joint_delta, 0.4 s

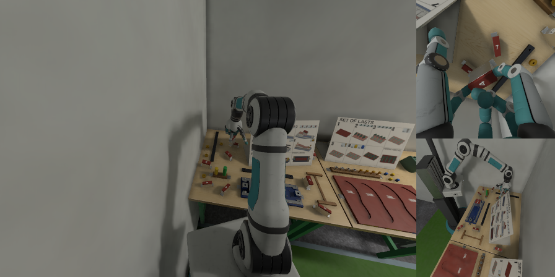R joints 14 33 88 2 57 -58, 649 -138 943, 6 2 -100, 73 68 6, 80, tips 0 -107 138, 33 -10 147, -9 -13 117, 13 -18 90, -34 -11 147. Torso joints 623. Base. Camera 23 168 1574, 70 -16 -69, -23 -97 0

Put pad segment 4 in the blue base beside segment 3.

R542370683481473301501t500500500i484501494m499498496r500501503l516501494 B500500500
